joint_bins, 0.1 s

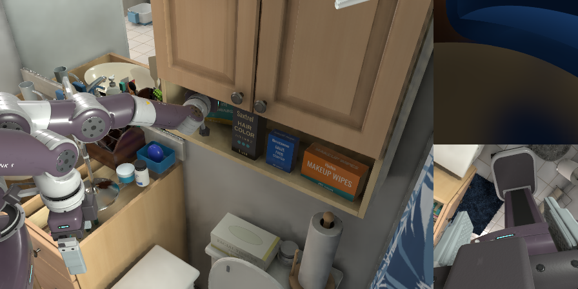R joints -49 12 -9 123 -1 54 49, 285 38 94, 0 0 -100, 0 -100 0, 94. L joints 24 34 60 24 -113 45 126, 627 583 102, 43 90 -10, 90 -43 1, 60. Torso joints 871. Camera 458 -473 703, 14 78 -61, 99 -17 1

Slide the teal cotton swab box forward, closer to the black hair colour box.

128 128 128 128 128 128 128 255 128 131 124 128 132 127 125 163 128
